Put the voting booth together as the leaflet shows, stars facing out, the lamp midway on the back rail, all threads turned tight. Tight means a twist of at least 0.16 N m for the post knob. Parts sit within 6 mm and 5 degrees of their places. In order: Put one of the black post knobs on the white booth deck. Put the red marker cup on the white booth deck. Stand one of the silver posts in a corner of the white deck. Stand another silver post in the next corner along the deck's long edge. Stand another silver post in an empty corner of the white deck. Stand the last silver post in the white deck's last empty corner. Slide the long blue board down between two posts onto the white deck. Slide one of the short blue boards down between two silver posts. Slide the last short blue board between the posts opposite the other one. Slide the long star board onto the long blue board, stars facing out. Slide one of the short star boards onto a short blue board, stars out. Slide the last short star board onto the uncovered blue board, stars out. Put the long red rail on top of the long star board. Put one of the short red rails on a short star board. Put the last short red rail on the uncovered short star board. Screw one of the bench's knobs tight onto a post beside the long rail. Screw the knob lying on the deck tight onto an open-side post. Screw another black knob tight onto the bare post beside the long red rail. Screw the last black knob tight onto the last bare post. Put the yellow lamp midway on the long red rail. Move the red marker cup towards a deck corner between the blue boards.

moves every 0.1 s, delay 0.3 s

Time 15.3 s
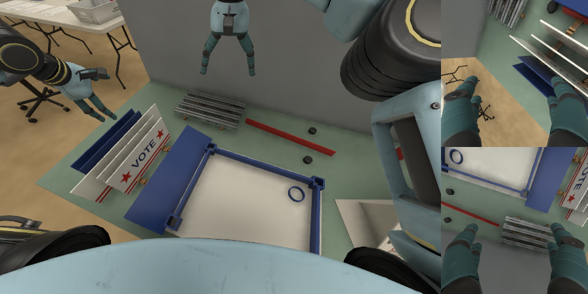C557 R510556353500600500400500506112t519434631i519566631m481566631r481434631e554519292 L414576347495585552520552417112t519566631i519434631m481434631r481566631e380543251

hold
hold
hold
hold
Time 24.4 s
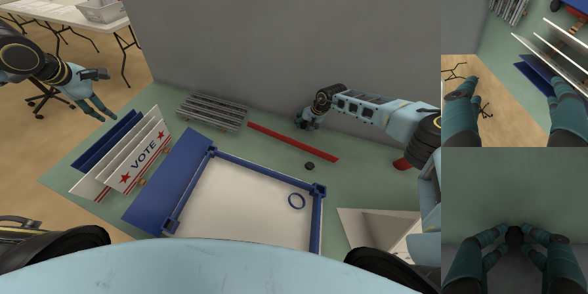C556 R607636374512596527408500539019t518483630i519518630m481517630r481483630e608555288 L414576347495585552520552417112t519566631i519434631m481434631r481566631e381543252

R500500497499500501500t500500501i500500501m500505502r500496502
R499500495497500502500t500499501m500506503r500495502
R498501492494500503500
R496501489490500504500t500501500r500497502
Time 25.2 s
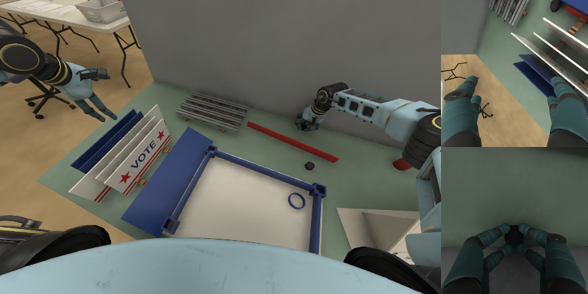C556 R606636372509597521408500539012t519486630i519514630m481512629r481489629e607555288 L414576347495585552520552417112t519566631i519434631m481434631r481566631e381543252

R495504487488500505500i500501500
R497505490491500504500t500500501
hold
Rt500499500
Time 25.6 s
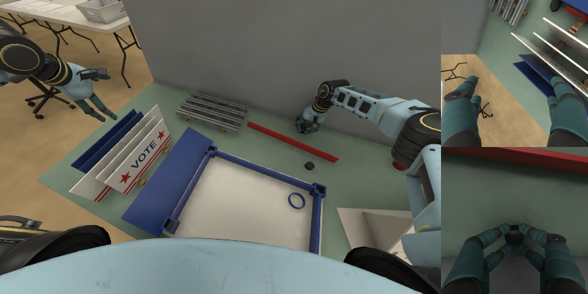C556 R605636367502600507408500539012t519486630i519514631m481513630r481488629e605557290 L414576347495585552520552417112t519566631i519434631m481434631r481566631e381543252

hold
hold
R500499498
hold
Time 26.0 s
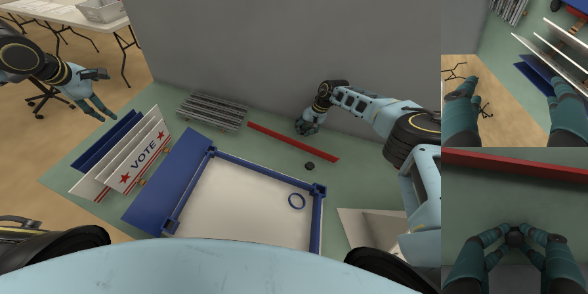C557 R604637365500600501408500539014t519485631i519515631m481516631r481485631e602558291 L414576347495585552520552417112t519566631i519434631m481434631r481566631e380543252

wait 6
R501500498t500503499i500495498m500495498r500505498
Rt500506498i500490497m500490496r500510497
Rt500509497i500487495m500486494r500513495
R500499499m500488495
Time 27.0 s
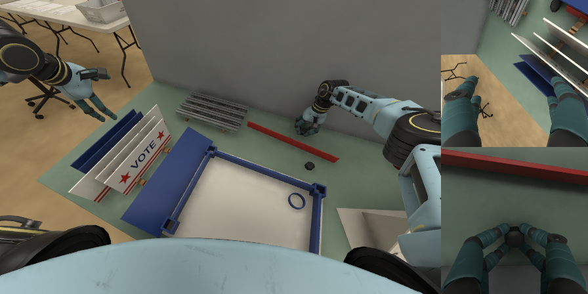C557 R604637365500600500408500539014t519485631i519515631m481516631r481485631e602558291 L414576347495585552520552417112t519566631i519434631m481434631r481566631e380543252

Rm500490496
hold
R500493499
R500483499
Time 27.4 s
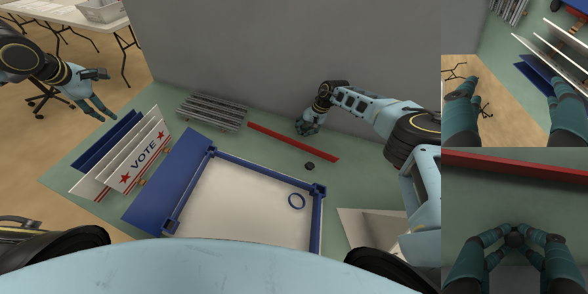C557 R604637365500600500408500539008t519488630i519513630m481513630r481487630e602558291 L414576347495585552520552417112t519566631i519434631m481434631r481566631e380543252

R500474498
R500470498
R501475498
hold
hold
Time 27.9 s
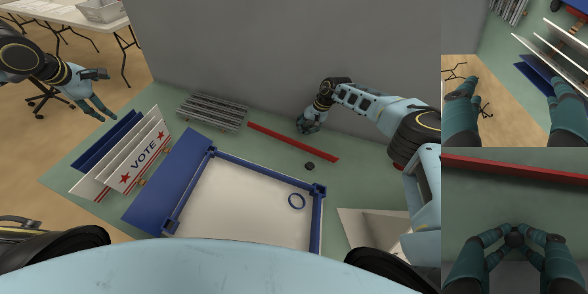C557 R604634365500600501408500539008t519488630i519513630m481513630r481487630e603556291 L414576347495585552520552417112t519566631i519434631m481434631r481566631e380543252

hold
R500499499
hold
R500498499
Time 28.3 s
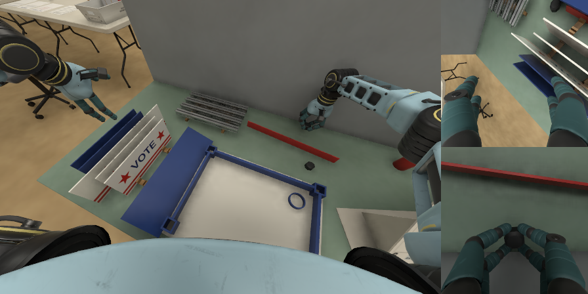C557 R604627365500600501408500539008t519488630i519513630m481513630r481487630e605553290 L414576347495585552520552417112t519566631i519434631m481434631r481566631e380543252

R500494499e496494502 L500494498e501492501
R500486499e497486502 L500486498e500484500
R500476499e497477502 L500476498e500474500
R500470498e497472502 L500470498e501468501
R500469498e498471502 L500469498e501466501
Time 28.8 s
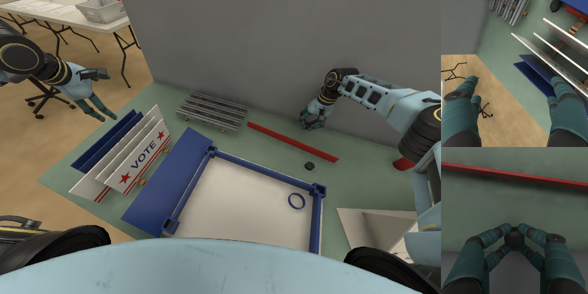C557 R604627365500600500408500539008t519488630i519513630m481513630r481487630e605553290 L414576347495585552520552417112t519566631i519434631m481434631r481566631e380544252

R500473498e497474502 L500473499e501469501
R500481498e498482503 L500481499
hold
hold
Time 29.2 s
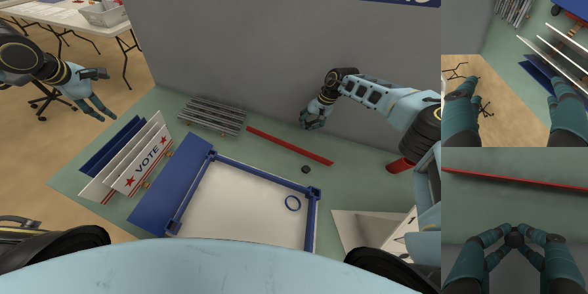C557 R604626365500600500408500539008t519488630i519513630m481513630r481487630e605554290 L414576347495585552520552417112t519566631i519434631m481434631r481566631e380544252

R500498499
hold
hold
hold
